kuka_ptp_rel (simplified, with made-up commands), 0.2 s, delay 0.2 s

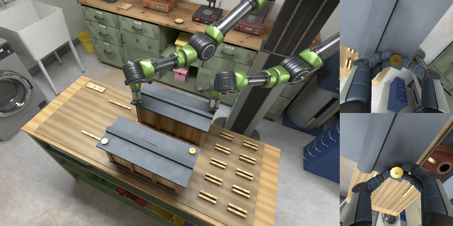R joints 35 50 44 -38 -106 -76, 565 -637 215, 0 0 -100, 82 57 0, 22, tips 0 -21 144, 12 19 146, -12 18 146. L joints -48 43 56 40 -108 82, 444 -275 217, 0 0 -100, -91 -41 0, 22, tips 0 21 144, 12 -19 146, -12 -19 146. Torso joints 792. Base. Camera 1113 -236 936, -58 -23 -78, -41 91 4

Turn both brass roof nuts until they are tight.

R: PTP_REL {A1 0.99, A2 -4.96, A3 8.61, A4 6.73, A5 11.51, A6 -21.69}
R: GRIP(23.4)
L: PTP_REL {A1 -1.19, A2 -4.33, A3 7.30, A4 -7.81, A5 11.45, A6 21.28}
L: GRIP(24.2)
